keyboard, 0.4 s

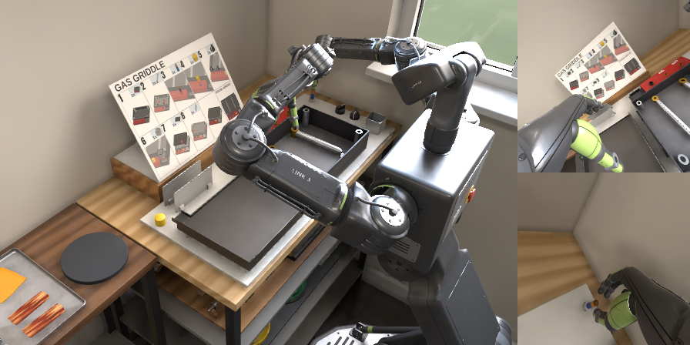R 222 962 1663, 0 100 -1, 8 1 100, 27, tips 14 26 124, 24 68 125, 6 68 125, -10 40 66, -21 39 60. L 60 743 1115, 0 100 0, 81 0 -58, 96, tips 15 12 123, 21 -106 124, 4 -106 125, -13 -107 122, -28 -104 102. Base. Camera 1929, 1 64 77, 100 -2 0

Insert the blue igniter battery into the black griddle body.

R> a1 f21 w1 x1
